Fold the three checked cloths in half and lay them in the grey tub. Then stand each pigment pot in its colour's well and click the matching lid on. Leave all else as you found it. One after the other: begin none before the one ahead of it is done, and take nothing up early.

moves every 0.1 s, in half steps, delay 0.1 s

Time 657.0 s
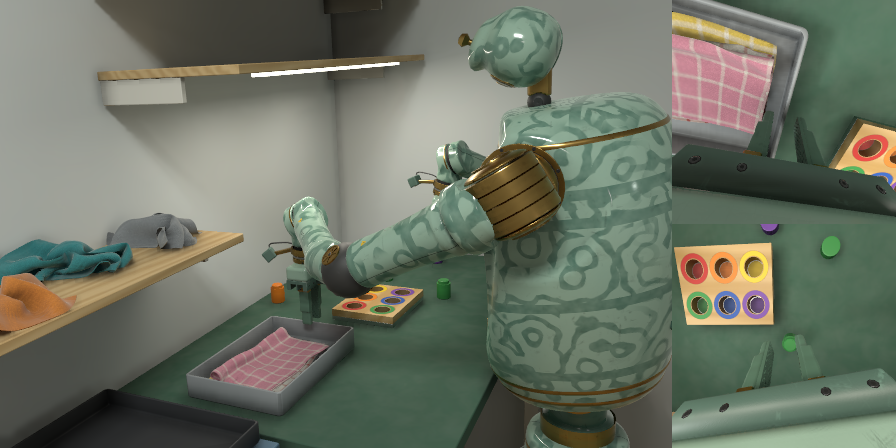C514 R553617639477597506526500596030e633589644 L480636581500600500543500590028e501587512

L500512500
L502524499
L502530499
L500524500
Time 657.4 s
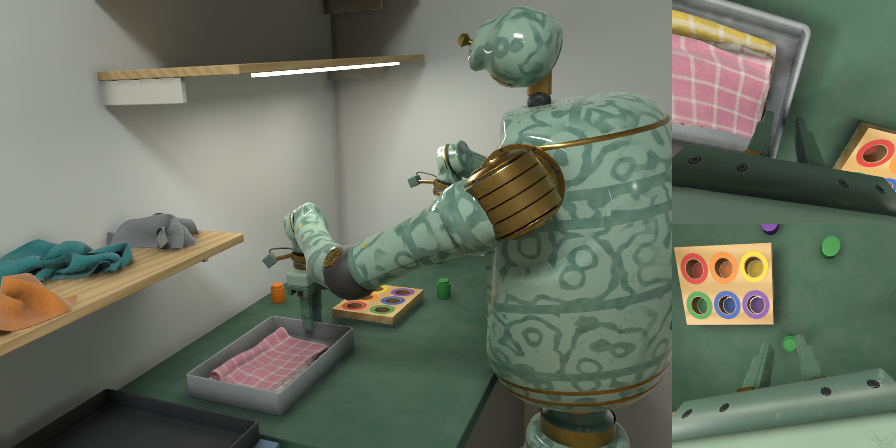C514 R553617639477597506526500596030e633589644 L480640581500600500543500590028e502588512

L500516500
L499508498
hold
hold
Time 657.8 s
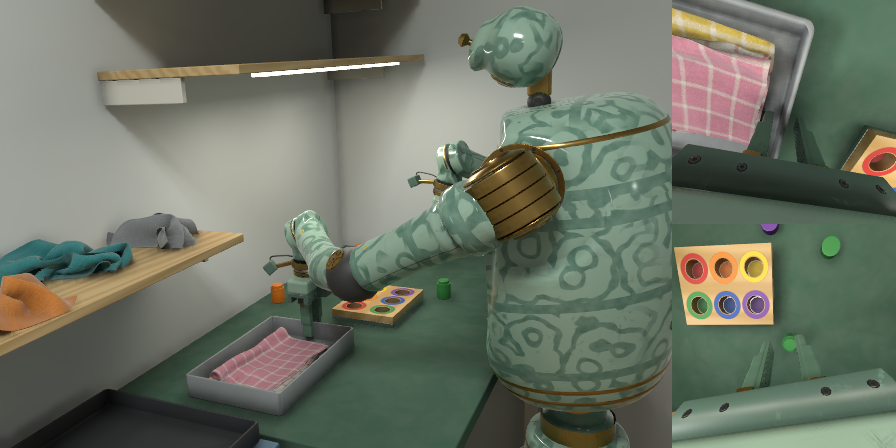C514 R553617639477597506526500596030e633589644 L480643581500600500543500590028e503590512

L502500499
L502500499500500500472
hold
hold
hold
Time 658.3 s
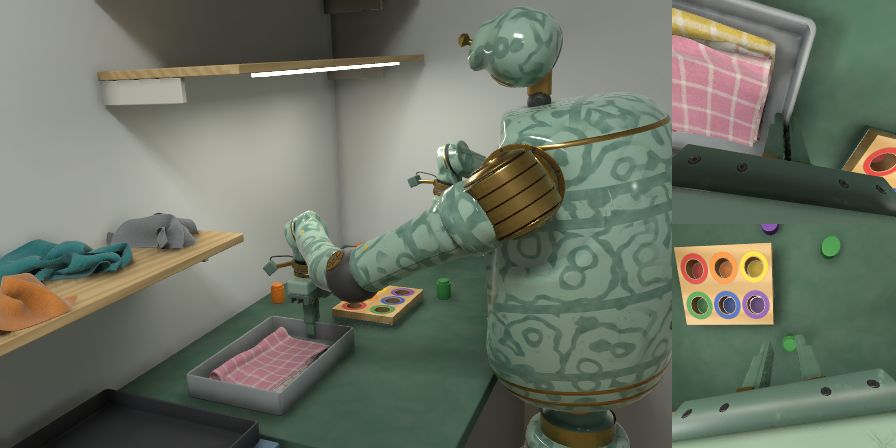C514 R553617639477597506526500596030e633589644 L480644581500600500543500590004e503590512

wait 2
L502498499500502500500
L503498496500506500500
L503498492500514500500
L504498489500520500500
L505498488500522500500
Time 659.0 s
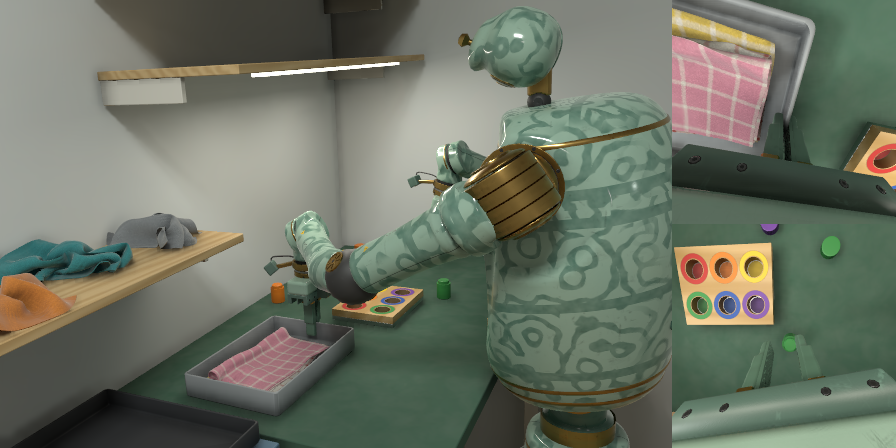C514 R553617639477597506526500596030e633589644 L481644580500600500547500588004e503590511

L504498487500522500500
L505498484500522500500
L505500484500522500500
L503500483498522501500
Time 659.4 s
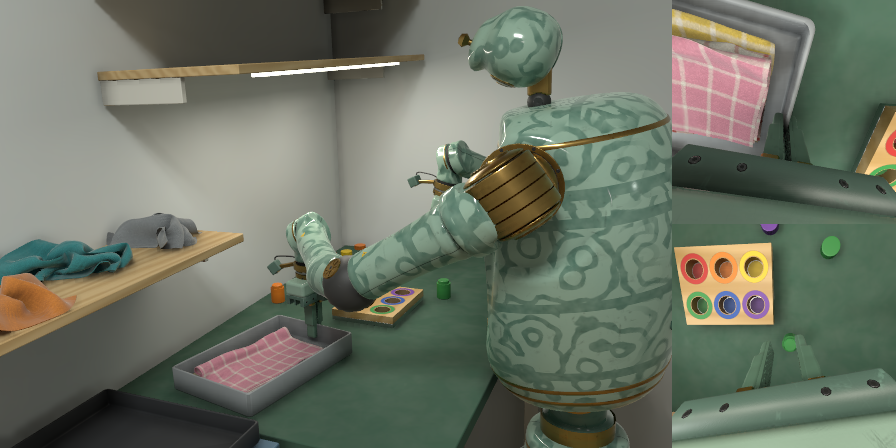C514 R553617639477597506526500596030e633589644 L482643577500600500562500579004e502592508

L502498481500524500500
L502498477500522500500
L502498477500522500500
L501500475500522500500
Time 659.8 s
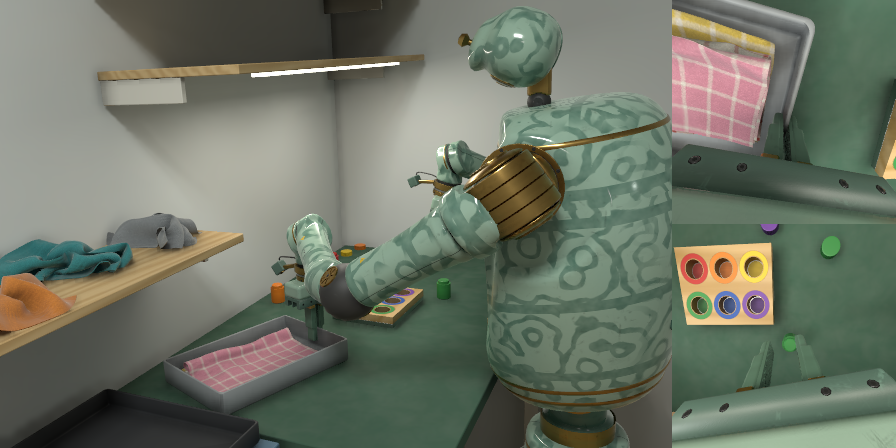C514 R553617639477597506526500596030e633589644 L482644573500600500573500569004e500594503

L501500475500522500500
L501498475500522500500
L500498473500522500500
L499500471500522500500
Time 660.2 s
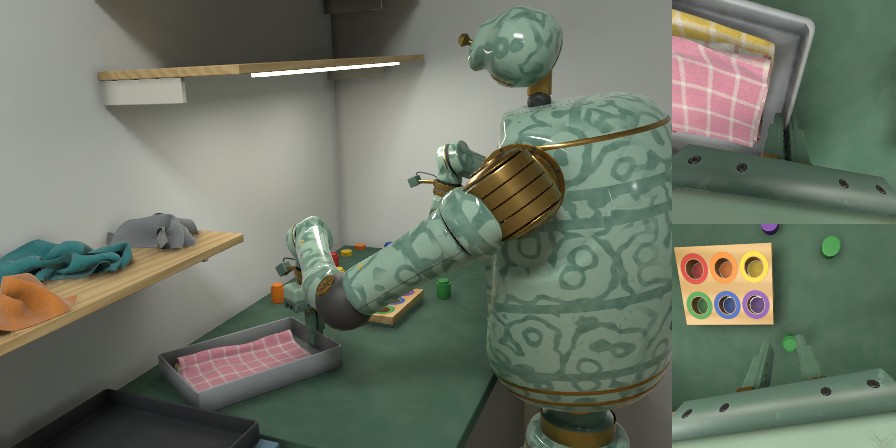C514 R553617639477597506526500596030e633589644 L482644568500600500584500554004e499596497

L502500468500522500500e500512473
L502498468500522500500e499512471
L501500466500524500500
L501500466498522501500
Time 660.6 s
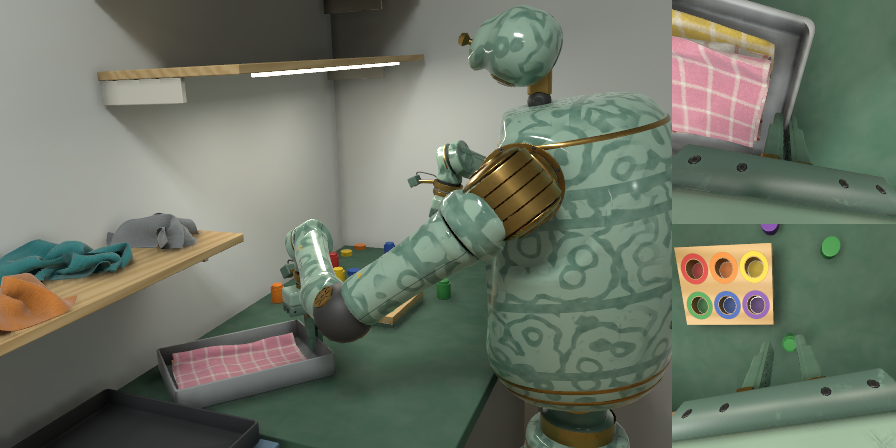C514 R553617639477597506526500596030e633589644 L482643561500600500592500539004e498598491

L501500466500522500500
L498500465500522500500
L498500465500522500500
L498500465500522500500
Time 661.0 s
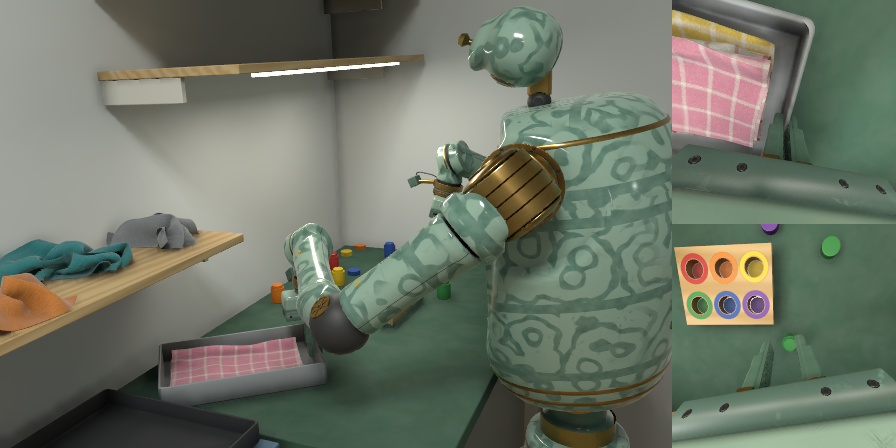C514 R553617639477597506526500596030e633589644 L482644553500600500597500522004e497599483

L498500465500520500500
L495500462500520500500
L493500463500520500500
L493500463500520500500
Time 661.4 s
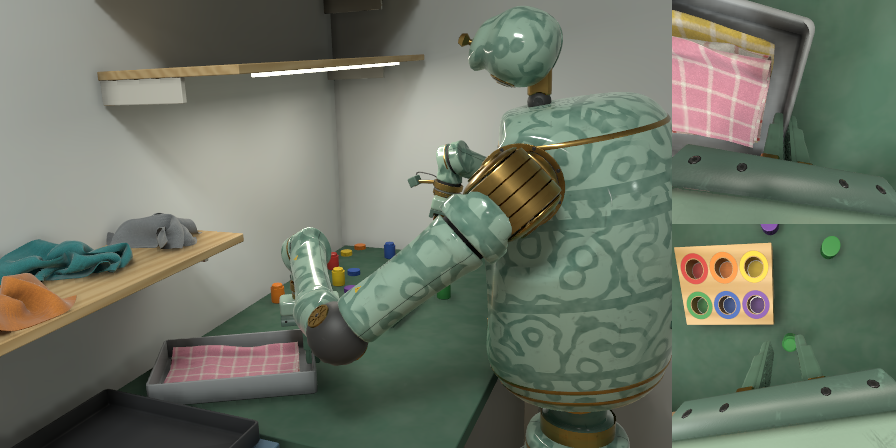C514 R553617639477597506526500596030e633589644 L482644547500600500600500508004e496600476

L493500463500520500500
L493500463500518500500e504504469
L493500463500518500500e504504469
L490500462500518500500e503502470
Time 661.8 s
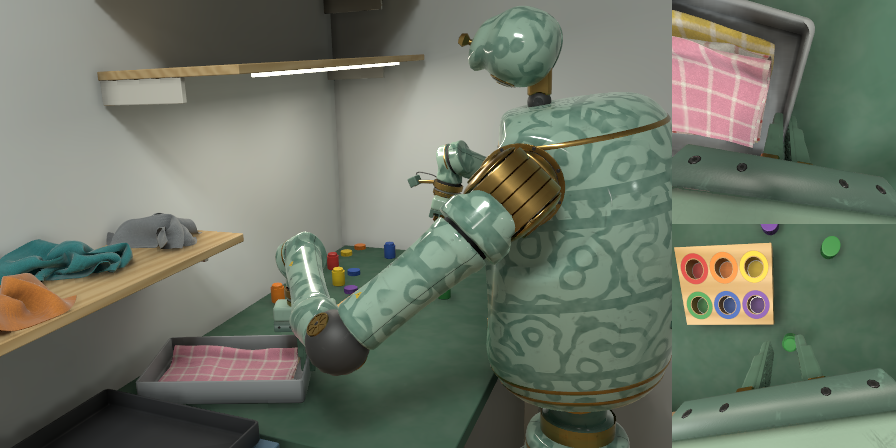C514 R553617639477597506526500596030e633589644 L480643537500600500600500492004e496600468

L488500463500518500500e503500470
L488500463500518500500e504498471
L487500466500518500500e504498473
L483500466500518500500e503498474
